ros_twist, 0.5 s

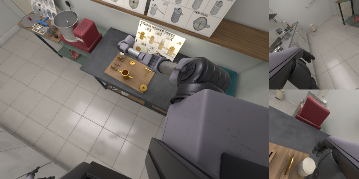R 516 -626 85, 0 0 -100, 87 -50 0, 64, tips 15 7 125, 24 86 125, 5 86 125, -11 40 67, -27 38 59. L 593 425 151, 0 0 -100, -100 0 0, 96, tips 15 12 123, 26 -105 124, 5 -106 125, -16 -106 122, -40 -102 103. Base. Camera 178 -49 892, 11 -29 -95, -94 -34 0

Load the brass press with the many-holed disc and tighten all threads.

right_twist: {linear: {x: 0.004, y: -0.005, z: -0.064}, angular: {x: -0.01, y: 0.00, z: 0.00}}
right_gripper: {position: 0.064}
right_thumb: {thumb_x: 0.000, thumb_y: 0.000, thumb_z: 0.000}
right_index: {index_x: 0.000, index_y: 0.000, index_z: 0.000}
right_middle: {middle_x: 0.000, middle_y: 0.000, middle_z: 0.000}
right_ring: {ring_x: 0.000, ring_y: 0.000, ring_z: 0.000}
right_little: {little_x: 0.000, little_y: 0.000, little_z: 0.000}
left_twist: {linear: {x: 0.000, y: 0.000, z: 0.000}, angular: {x: 0.00, y: 0.00, z: 0.00}}
left_gripper: {position: 0.096}
left_thumb: {thumb_x: 0.000, thumb_y: 0.000, thumb_z: 0.000}
left_index: {index_x: 0.000, index_y: 0.000, index_z: 0.000}
left_middle: {middle_x: 0.000, middle_y: 0.000, middle_z: 0.000}
left_ring: {ring_x: 0.000, ring_y: 0.000, ring_z: 0.000}
left_little: {little_x: 0.000, little_y: 0.000, little_z: 0.000}
cmd_vel: {linear: {x: 0.000, y: 0.000}, angular: {z: 0.000}}
